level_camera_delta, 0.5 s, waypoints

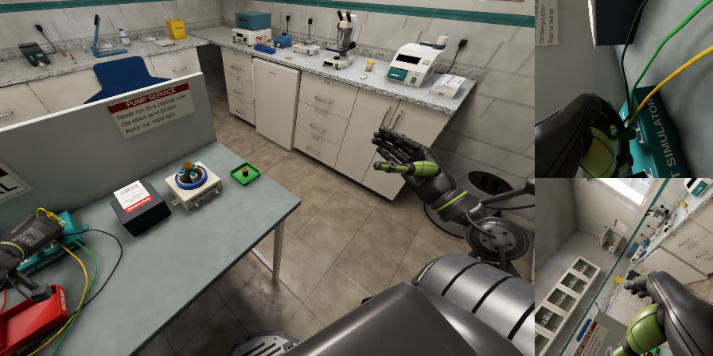R 232 250 333, -91 -18 38, 39 -3 92, 96, tips 15 -12 123, 21 106 124, 4 106 125, -13 107 122, -28 104 102. L -606 504 270, -72 63 28, -35 1 -94, 1, tips 16 -35 106, 18 -58 108, 6 -45 63, -10 -43 56, -22 -41 51. Base. Camera 558, 0 71 70, 100 0 0

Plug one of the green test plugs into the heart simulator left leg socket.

R499500500500500500500 L500503499499500499499t506475482i506525481m500500501r500500501l500500500 B500500500
